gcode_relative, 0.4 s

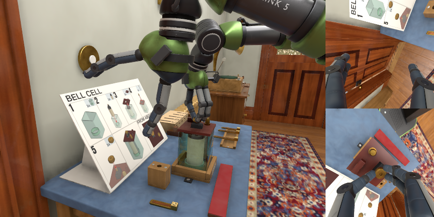R 564 130 189, -16 9 -98, -87 45 18, 17, tips 0 -17 144, 12 16 146, -12 18 146. L 563 435 292, 65 29 -71, -64 -29 -71, 126, tips 0 75 145, 12 -74 147, -12 -74 147. Base. Camera 273 690 378, 58 -77 -26, -79 -61 1

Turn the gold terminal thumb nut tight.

T1 G91 G1 X-1.7 Y-0.9 Z-0.4 A-0.1 B0.1 C-50.7 S0.8
T1 M100 (thumb) 0.0 4.7 -2.0
T1 M100 (index) 0.0 -3.3 -1.1
T1 M100 (middle) 0.0 -3.1 -0.9
